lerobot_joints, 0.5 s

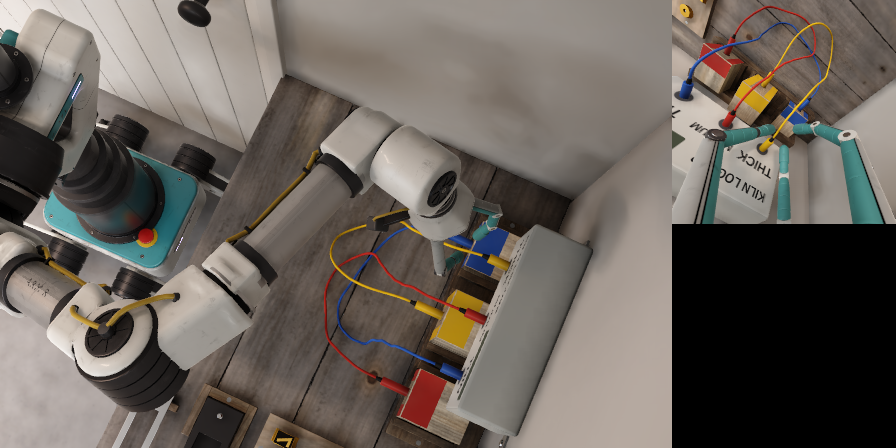R joints 133 12 -104 89 107 -78 -25, 680 67 263, 31 4 -95, -14 99 -1, 31, tips 0 -22 200, 19 11 199, -18 11 200. Torso joints 235. Base. Camera 610 -214 1508, -8 18 -98, 92 40 0
{"j1.pos": 133.4, "j2.pos": 11.9, "j3.pos": -104.5, "j4.pos": 88.8, "j5.pos": 107.3, "j6.pos": -77.9, "j7.pos": -24.7, "grip.pos": 18, "thumb_x.pos": 0.0, "thumb_y.pos": -22.0, "thumb_z.pos": 199.6, "index_x.pos": 19.0, "index_y.pos": 11.0, "index_z.pos": 199.4, "middle_x.pos": -18.4, "middle_y.pos": 10.7, "middle_z.pos": 199.8, "t1.pos": 234.9, "forward.pos": 0.0, "left.pos": 0.0, "turn_left.pos": 0.0}

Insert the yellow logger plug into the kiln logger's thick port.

{"j1.pos": 141.1, "j2.pos": 15.1, "j3.pos": -100.0, "j4.pos": 97.6, "j5.pos": 113.6, "j6.pos": -82.1, "j7.pos": -18.7, "grip.pos": 31, "thumb_x.pos": 0.0, "thumb_y.pos": -33.0, "thumb_z.pos": 199.6, "index_x.pos": 29.0, "index_y.pos": 17.0, "index_z.pos": 199.4, "middle_x.pos": -29.4, "middle_y.pos": 16.7, "middle_z.pos": 199.8, "t1.pos": 235.8, "forward.pos": 0.1, "left.pos": 0.1, "turn_left.pos": 0.0}
